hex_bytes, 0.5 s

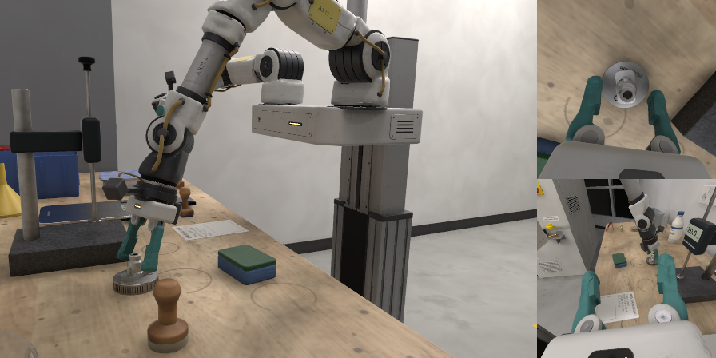R -212 35 1011, 37 7 -93, -90 -22 -38, 72. L -198 243 628, -23 94 -25, -73 1 68, 56. Camera 289, 0 18 98, 100 -2 0

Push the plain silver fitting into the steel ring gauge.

8008008008008008000008667FC32880080080005B
